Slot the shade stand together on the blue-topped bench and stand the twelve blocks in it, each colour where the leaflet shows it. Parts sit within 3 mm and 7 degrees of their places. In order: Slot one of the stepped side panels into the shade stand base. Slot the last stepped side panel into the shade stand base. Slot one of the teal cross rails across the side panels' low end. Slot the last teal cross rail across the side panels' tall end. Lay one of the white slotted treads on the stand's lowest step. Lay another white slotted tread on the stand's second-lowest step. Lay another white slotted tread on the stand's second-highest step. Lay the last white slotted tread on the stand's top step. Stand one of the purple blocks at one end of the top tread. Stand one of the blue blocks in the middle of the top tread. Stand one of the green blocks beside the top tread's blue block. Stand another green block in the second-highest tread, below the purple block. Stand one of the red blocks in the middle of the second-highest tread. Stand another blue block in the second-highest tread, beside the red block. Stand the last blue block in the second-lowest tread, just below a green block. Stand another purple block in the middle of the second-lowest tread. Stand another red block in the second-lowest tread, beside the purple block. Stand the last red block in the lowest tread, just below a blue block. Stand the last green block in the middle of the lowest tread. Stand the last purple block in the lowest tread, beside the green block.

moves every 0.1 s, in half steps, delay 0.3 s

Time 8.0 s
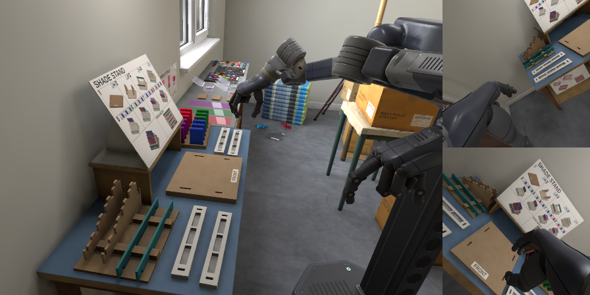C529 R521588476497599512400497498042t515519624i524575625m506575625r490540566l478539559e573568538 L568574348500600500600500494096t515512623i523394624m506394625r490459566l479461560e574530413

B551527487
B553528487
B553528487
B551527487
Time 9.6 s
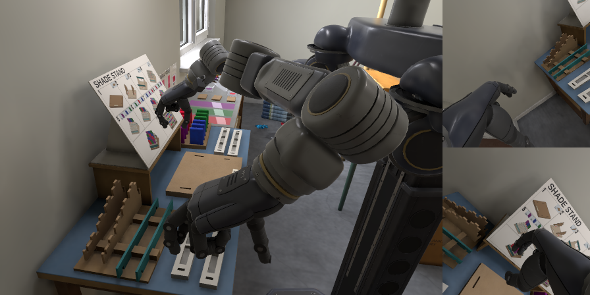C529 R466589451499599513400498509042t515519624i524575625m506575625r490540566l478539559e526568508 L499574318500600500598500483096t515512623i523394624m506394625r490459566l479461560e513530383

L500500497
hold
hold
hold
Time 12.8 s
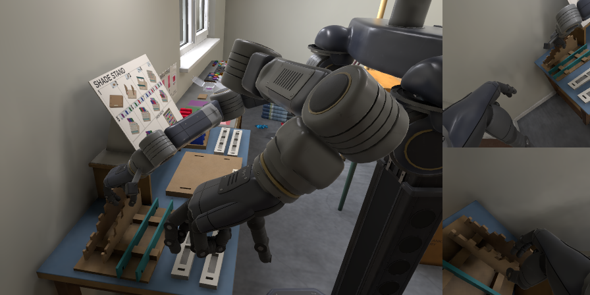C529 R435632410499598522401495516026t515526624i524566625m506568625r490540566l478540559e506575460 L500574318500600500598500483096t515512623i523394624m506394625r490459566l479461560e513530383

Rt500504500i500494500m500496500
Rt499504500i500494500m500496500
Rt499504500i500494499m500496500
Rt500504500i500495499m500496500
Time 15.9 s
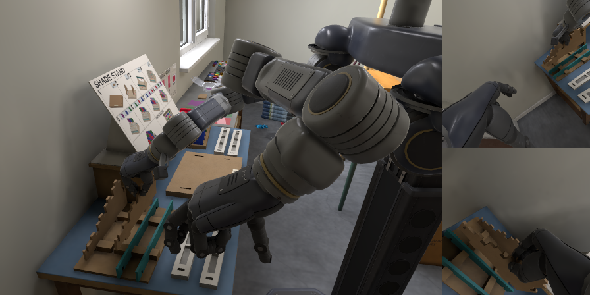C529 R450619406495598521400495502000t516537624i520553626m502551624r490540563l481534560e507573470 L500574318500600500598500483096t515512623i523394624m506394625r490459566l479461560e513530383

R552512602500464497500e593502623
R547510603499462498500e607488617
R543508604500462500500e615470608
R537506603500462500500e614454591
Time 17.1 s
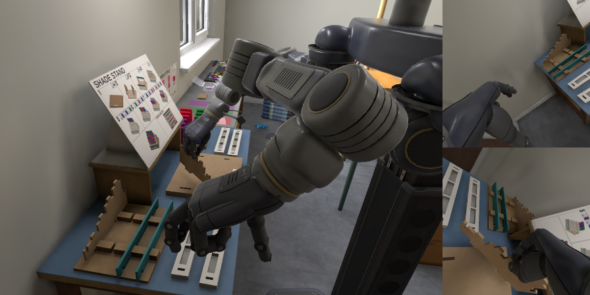C529 R481624468482598510432495427000t516537624i520553626m502551624r490540563l481534560e564552530 L500574319500600500598500483096t515512623i523394624m506394625r490459566l479461560e513530383

R530502603500460500500e534540491
R526500602500460500500e506522495
R519498599502460499500e484506500
R516496592502462499500e473498501
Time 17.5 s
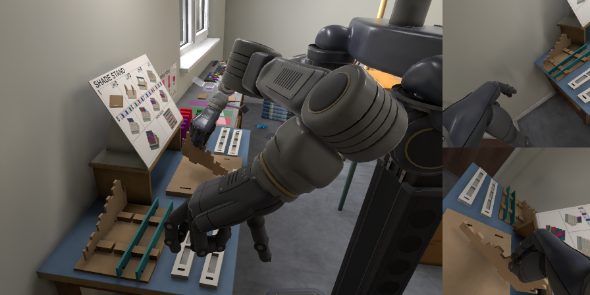C529 R485625488480598506451495413000t516537624i520553626m502551624r490540563l481534560e579560529 L500574319500600500598500483096t515512623i523394624m506394625r490459566l479461560e513530383

R512502567502472499500e470498501
R506510541502482499500e474500500
R504506518502490499500
hold
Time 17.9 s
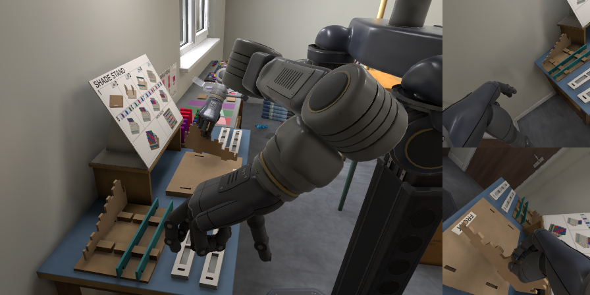C529 R490625507478598500475494403000t516537624i520553626m502551624r490540563l481534560e579563529 L500574319500600500598500483096t515512623i523394624m506394625r490459566l479461560e513530383

hold
hold
R503500498503494500500
R503500498504488499500
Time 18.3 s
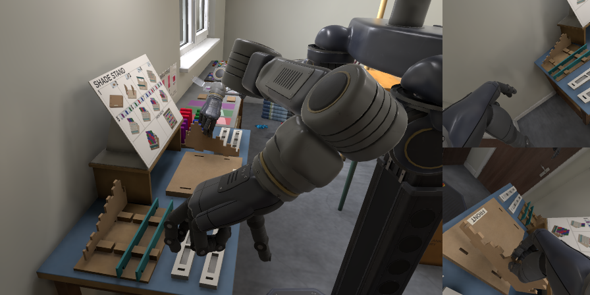C529 R491626515479598497486494401000t516537624i520553626m502551624r490540563l481534560e575563529 L500574319500600500598500483096t515512623i523394624m506394625r490459566l479461560e513530383

R503498500504484499500
R503498498504482499500
R503498498504484499500
R504498499504488499500
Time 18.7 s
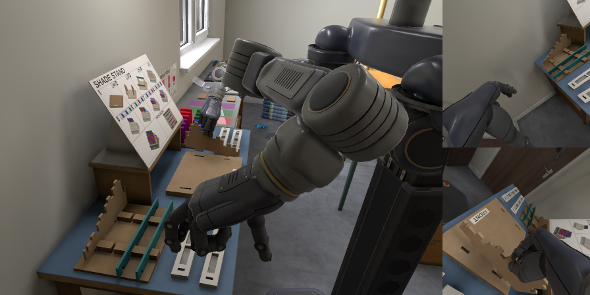C529 R491627515479598498491496401000t516537624i520553626m502551624r490540563l481534560e574563529 L500574319500600500598500483096t515512623i523394624m506394625r490459566l479461560e513530383

hold
R503496498502498499500
hold
hold
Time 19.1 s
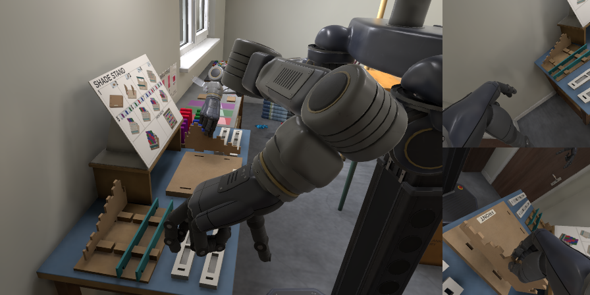C529 R491627515480598499502499400000t516537624i520553626m502551624r490540563l481534560e571562529 L500574319500600500598500483096t515512623i523394624m506394625r490459566l479461560e513530383

hold
hold
R500498497
hold
R502498496
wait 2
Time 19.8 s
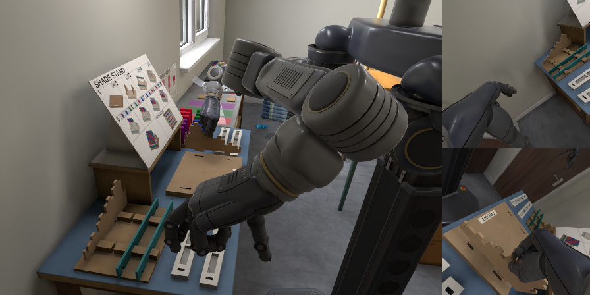C529 R491626515481598499503500400000t516537624i520553626m502551624r490540563l481534560e570562529 L500574319500600500598500483096t515512623i523394624m506394625r490459566l479461560e513530383

hold
R503502498500498497500
R502506496502498493500
R502510496504500489500
R502510496504500489500
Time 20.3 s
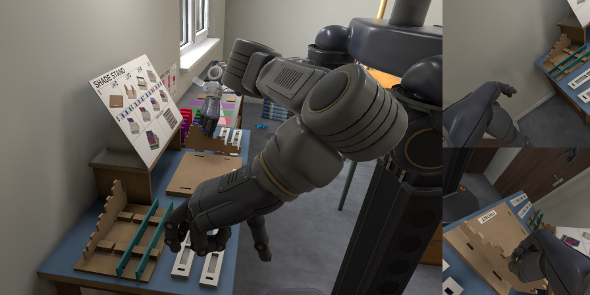C529 R492627515481598499503500400000t516537624i520553626m502551624r490540563l481534560e570562529 L500574319500600500598500483096t515512623i523394624m506394625r490459566l479461560e513530383

R502508496504500489500e476490498
R503508495504500489500
R502506496
R499504496
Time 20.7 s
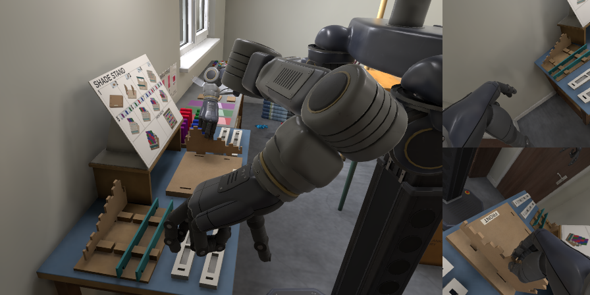C529 R492629515489599501504502400000t516537624i520553626m502551624r490540563l481534560e567561529 L499574319500600500598500483096t515512623i523394624m506394625r490459566l479461560e513530383

R496502495
R494500492
R493500491
R492500493
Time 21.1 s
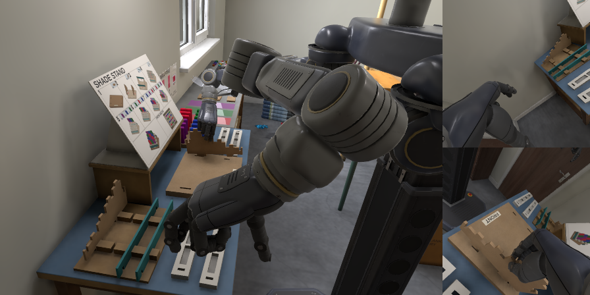C529 R492631514493600502504503400000t516537624i520553626m502551624r490540563l481534560e564560528 L500574319500600500598500483096t515512623i523394624m506394625r490459566l479461560e513530383

R493498501496500501500
R493496508491500502500
R496498511492500503500
R499500511495500504500
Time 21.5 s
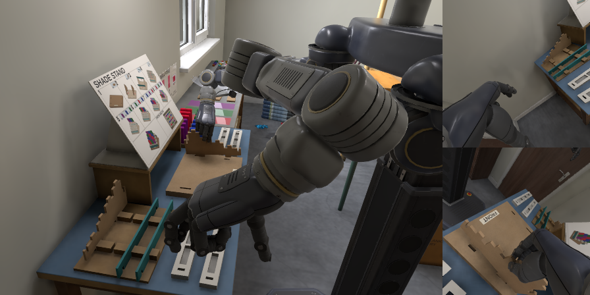C529 R490631513492600502504502400000t516538624i520553626m502550624r490540563l481534560e562561528 L500574319500600500598500483096t515512623i523394624m506394625r490459566l479461560e513530383

R503504510494500505500
R507508512489502506500
R511508517482502506500
R512508519479502509500 L502500499
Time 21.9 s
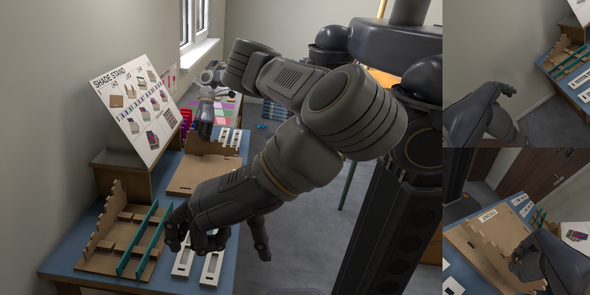C529 R488632516490599497504497400000t517538624i520553626m502550624r490540563l481534560e560563527 L500574319500600500598500483096t515512623i523394624m506394625r490459566l479461560e513530383

R510506510488500507500
R508504497502500506500e511500504
R506502482518500501500e523484510
R502500470532500498500e524474512
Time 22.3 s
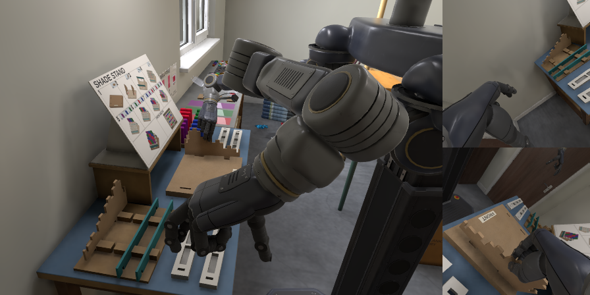C529 R490633519485597484503484401000t517538624i520553626m502551624r490540563l481534560e561567526 L500574319500600500598500483096t515512623i523394624m506394625r490459566l479461560e513530383

R499500466536500497500e513468510
R499500466533500497500
R502498476523500500500
R503498490
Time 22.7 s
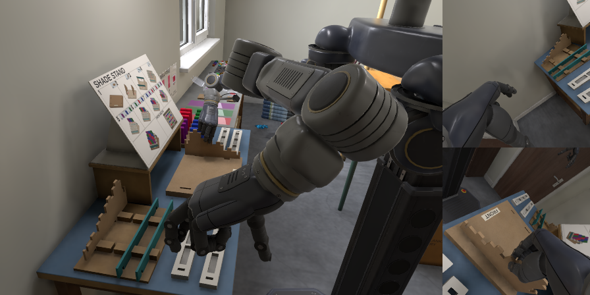C529 R491634516484599496504497400000t517538624i520553626m502550624r490540563l481534560e565565528 L500574319500600500598500483096t515512623i523394624m506394625r490459566l479461560e513530383

R506498501491500505500
R509498511479500506500
R508498514481500508500
R507500512485500507500
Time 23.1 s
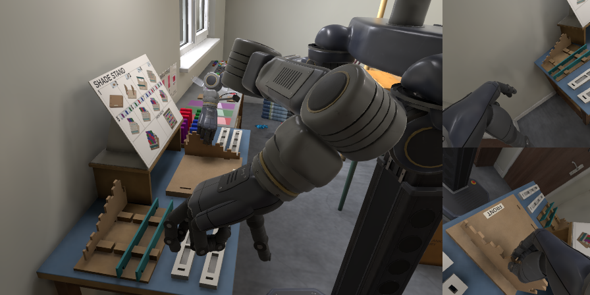C529 R490634513485598512504513401000t517537624i520553625m502550623r490540563l481534560e567560529 L499574319500600500598500483096t515512623i523394624m506394625r490459566l479461560e513530383

R505502506491500505500
R503504500
hold
hold
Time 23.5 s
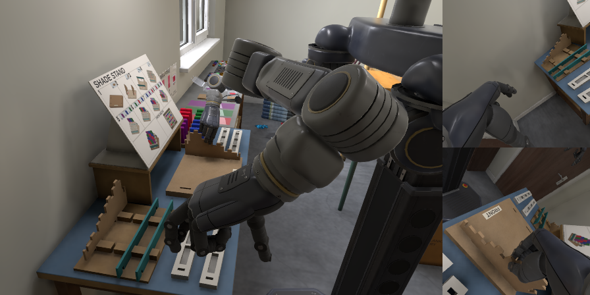C529 R491634515480598500504501400000t517537624i520553626m502550623r490540563l481534560e569565528 L500574319500600500598500483096t515512623i523394624m506394625r490459566l479461560e513530383

Rt501522491i500487494m502492495
Rt500508498i500495499m501497499
Rt500499500i500501500m500501500
Rt500498500i499502500m499502500
Rt500497500i499503500m499503500
Rt500497500i499504500m499504500
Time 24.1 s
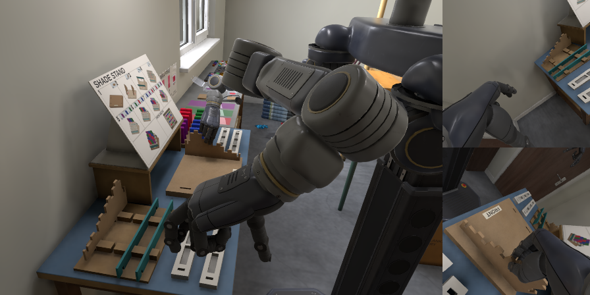C529 R491635515479598499504500400000t517537624i520553626m502550624r490540563l481534560e569566528 L500574319500600500598500483096t515512623i523394624m506394625r490459566l479461560e513530383

Rt499489500i501514500m500513501r500500501l500501500
Rt499484500i502517499m501520501r500500502
Rt499488500i504515499m503517501l499503498
Ri503508500m503510501l499503499
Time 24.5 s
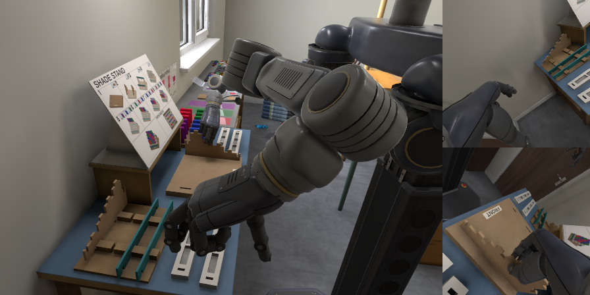C529 R491635515479598499504500400006t516534624i519556626m502553624r490540563l481534560e569566528 L500574319500600500598500483096t515512623i523394624m506394625r490459566l479461560e513530383

Rt500498500i502503500m503504500r500500501
Ri501501500
Rl500501500
Rm501500500l500501500
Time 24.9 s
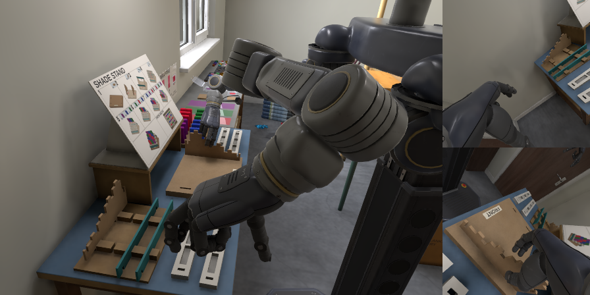C529 R491635515479598499504500400040t515519624i522574625m504574625r490540565l479537559e569566528 L500574319500600500598500483096t515512623i523394624m506394625r490459566l479461560e513530383

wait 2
R502494499
R502478499
R502460496e501476507
R499448488500504500500e506472508
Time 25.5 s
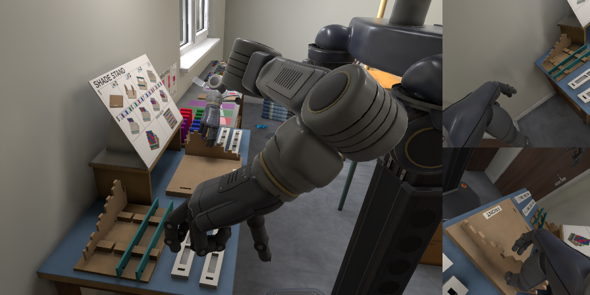C529 R491635515479598499504500400042t515518624i523575625m506575625r490540566l479539559e569566528 L500574319500600500598500483096t515512623i523394624m506394625r490459566l479461560e513530383

R494444477500510500500e508476507
R485454451500520500500e511484504
R475466426500530500500e510490503
R469476412498534501500e504490502
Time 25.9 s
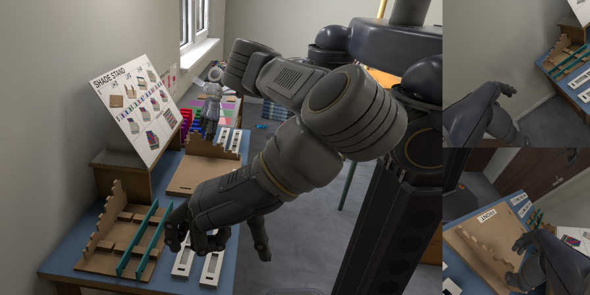C529 R491626514479598499501500400042t515518624i523575625m506575625r490540566l479539559e571562529 L500574319500600500598500483096t515512623i523394624m506394625r490459566l479461560e513530383

R469482408498536501500e494486502
R468484403500538503500e484482502
R469486402500538503500e470476501
R469488402500536503500e453464499
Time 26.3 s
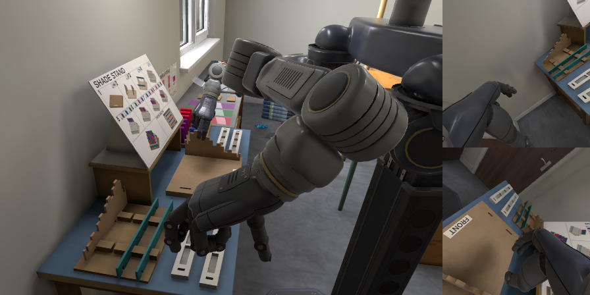C529 R485620498480598504479499402042t515518624i523575625m506575625r490540566l479539559e572558530 L500574319500600500598500483096t515512623i523394624m506394625r490459566l479461560e513530383

R468490403500536503500e438448495
R469492408498536501500e425442488
R469492412498534501500e417454478
R469494412500532503500e419494474
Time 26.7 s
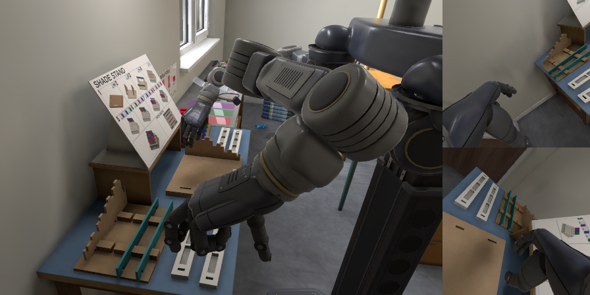C529 R477617477481598510453500412042t515518624i523575625m506575625r490540566l479539559e566552530 L500574319500600500598500483096t515512623i523394624m506394625r490459566l479461560e513530383

R467492409498534504500e417520468
R463492410497536502500e413530457 Le500502500
R459494412500538503500e408540445
R456496415500538503500e406536431
